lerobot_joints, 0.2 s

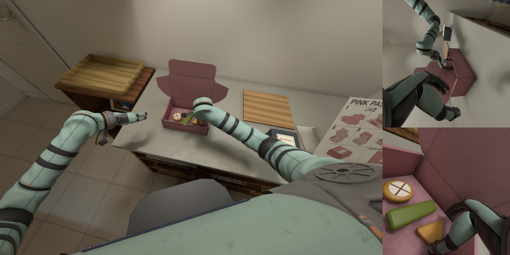R joints 32 28 -36 104 41 -110 101, 498 -171 845, 0 0 -100, 93 -36 0, 66, tips 13 0 104, 18 78 105, 4 79 105. L joints 27 43 -27 109 88 -54 -59, 492 116 932, 63 -24 -74, 13 97 -20, 41, tips 13 -13 105, 18 -66 105, 3 -67 105. Torso joints 283. Base. Head -14 53. Camera 107 -18 1397, 51 -15 -85, -25 -97 2
{"right_j1.pos": 31.7, "right_j2.pos": 28.4, "right_j3.pos": -36.3, "right_j4.pos": 103.8, "right_j5.pos": 41.0, "right_j6.pos": -110.5, "right_j7.pos": 101.5, "right_grip.pos": 82, "right_thumb_x.pos": 12.5, "right_thumb_y.pos": -0.3, "right_thumb_z.pos": 104.2, "right_index_x.pos": 17.9, "right_index_y.pos": 78.4, "right_index_z.pos": 105.4, "right_middle_x.pos": 3.5, "right_middle_y.pos": 78.7, "right_middle_z.pos": 105.3, "left_j1.pos": 27.2, "left_j2.pos": 43.1, "left_j3.pos": -26.9, "left_j4.pos": 109.3, "left_j5.pos": 88.5, "left_j6.pos": -54.1, "left_j7.pos": -59.1, "left_grip.pos": 51, "left_thumb_x.pos": 12.7, "left_thumb_y.pos": -12.5, "left_thumb_z.pos": 104.6, "left_index_x.pos": 17.9, "left_index_y.pos": -66.2, "left_index_z.pos": 105.1, "left_middle_x.pos": 3.4, "left_middle_y.pos": -66.8, "left_middle_z.pos": 105.3, "t1.pos": 283.0, "forward.pos": 0.0, "left.pos": 0.0, "turn_left.pos": 0.0, "pan.pos": -14.3, "tilt.pos": 53.2}

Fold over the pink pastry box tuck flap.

{"right_j1.pos": 33.6, "right_j2.pos": 27.4, "right_j3.pos": -31.9, "right_j4.pos": 108.8, "right_j5.pos": 48.1, "right_j6.pos": -121.3, "right_j7.pos": 103.4, "right_grip.pos": 83, "right_thumb_x.pos": 12.9, "right_thumb_y.pos": -0.5, "right_thumb_z.pos": 104.2, "right_index_x.pos": 17.9, "right_index_y.pos": 78.6, "right_index_z.pos": 105.4, "right_middle_x.pos": 3.6, "right_middle_y.pos": 78.5, "right_middle_z.pos": 105.3, "left_j1.pos": 27.1, "left_j2.pos": 43.0, "left_j3.pos": -26.9, "left_j4.pos": 109.2, "left_j5.pos": 88.5, "left_j6.pos": -54.1, "left_j7.pos": -59.3, "left_grip.pos": 52, "left_thumb_x.pos": 12.8, "left_thumb_y.pos": -12.2, "left_thumb_z.pos": 104.6, "left_index_x.pos": 17.9, "left_index_y.pos": -66.1, "left_index_z.pos": 105.1, "left_middle_x.pos": 3.4, "left_middle_y.pos": -66.4, "left_middle_z.pos": 105.2, "t1.pos": 283.7, "forward.pos": 0.0, "left.pos": -0.1, "turn_left.pos": 0.0, "pan.pos": -14.3, "tilt.pos": 53.2}
